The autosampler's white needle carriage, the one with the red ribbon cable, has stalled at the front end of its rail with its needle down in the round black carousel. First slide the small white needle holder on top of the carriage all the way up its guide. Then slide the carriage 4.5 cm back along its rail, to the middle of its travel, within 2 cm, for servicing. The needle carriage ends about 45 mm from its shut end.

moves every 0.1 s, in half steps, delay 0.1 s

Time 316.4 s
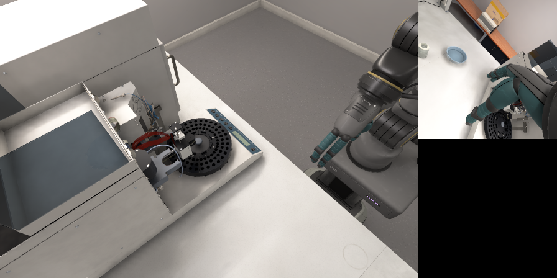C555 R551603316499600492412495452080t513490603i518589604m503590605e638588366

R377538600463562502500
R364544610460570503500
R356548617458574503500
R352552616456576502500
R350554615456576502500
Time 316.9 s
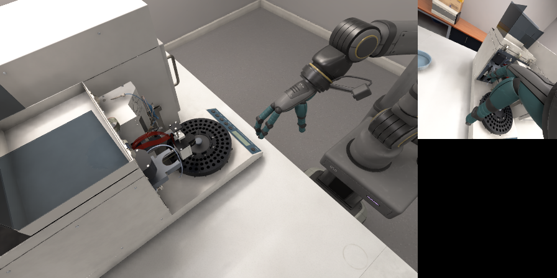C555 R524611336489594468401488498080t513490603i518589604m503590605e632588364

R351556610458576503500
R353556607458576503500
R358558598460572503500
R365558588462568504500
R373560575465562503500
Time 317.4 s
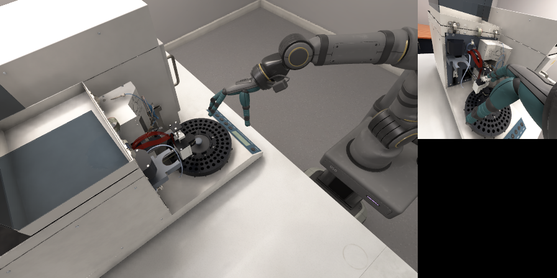C555 R499620353472584454410493543080t513490603i518589604m503590605e615590360

R382560563468558503500
R394558547470552503500
R403556535473548502500
R418552518478540503500
R434548505482534501500
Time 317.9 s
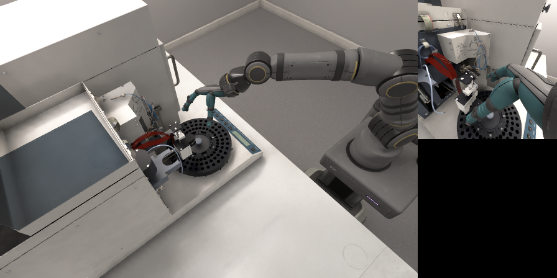C555 R478631362454574451430504571080t513490603i518589604m503590605e597597356

R452540497486526502500
R468532493490520500500
R480520493
hold
R495504496499502502500
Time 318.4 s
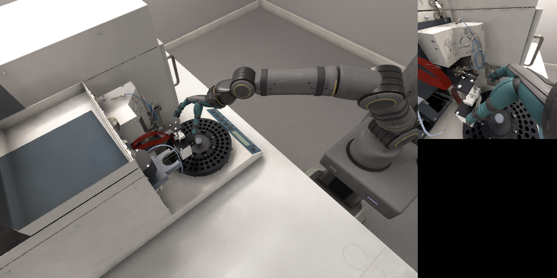C555 R471637362448571452439509579080t513490603i518589604m503590605e591602352

hold
hold
hold
R498502499
R491512496t500506501i500494501m500494500
R482524491t500511501i500489501m500488500
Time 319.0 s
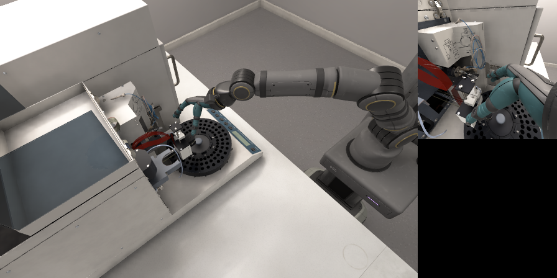C555 R471638361447570452439508579080t513492604i518586605m503587605e591602352

R474532485500502500500t500511501i500488501m500488500
R473536482t500512500i500489500m500488500
R478530483t500512500i500489500m500488500
R482522487t500512500i500489500m500488500
R489512492t500513500i500489500m500488500
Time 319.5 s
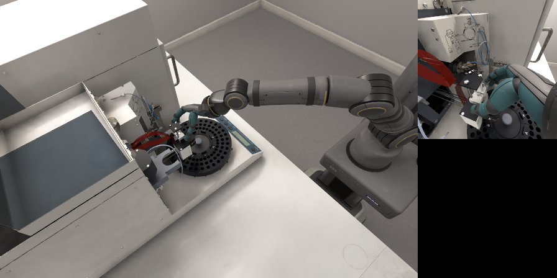C555 R466643358447570453440509580045t513510605i518568606m503568605e587606351

R494506495t500504500i500499500m500499500
Rt501511498i500495499m500499499
Rt501521496i500490498m500497498
Rt502527493i499485497m500493498
Rt502525494
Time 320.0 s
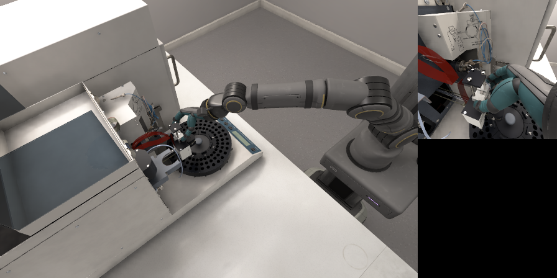C555 R466644357447570452440509580037t513515604i517564605m503564605e586607350

Rt502528492i499483496m500490498
hold
R499494504
R499488504t503529492i500482496m501490498
R501476506
R501466506
R504458505
R504456505t502527493i499484497
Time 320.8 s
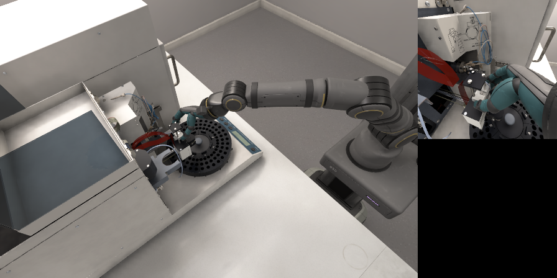C555 R466641358447571452440509580037t512514605i518563605m503564605e586607351

R504458505t502525494i499485497m500491498
R504462505t502523495i499486497
Rt502522495i500487497m500492498
Rt502521496m501492498
R505484506t502520496i500488498
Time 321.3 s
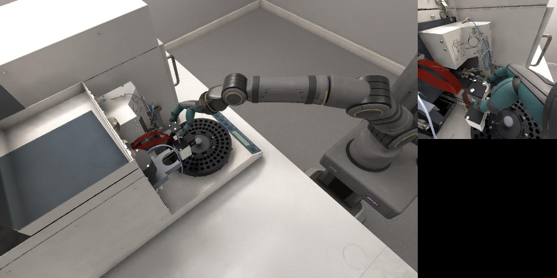C555 R466636357448571453440509580037t512514605i518563605m503564606e586606351

Rt502519496i500489498m501493498
hold
Rt501518496
R504488505t501522495i499487497m500492498
R497488500t502523495m500491498
R491490496i499486497
R481490488
